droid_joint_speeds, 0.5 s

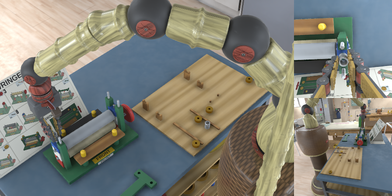R joints -34 44 25 60 0 51 37, 641 409 1044, 0 0 -100, 6 100 0, 18. Torso joints 413. Base. Camera -245 782 2110, 52 -47 -71, -70 -71 -4

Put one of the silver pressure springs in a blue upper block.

[0.00, 0.02, 0.01, 0.00, 0.00, -0.03, 0.00, 0.90, 0.000, 0.000, 0.000, 0.000]
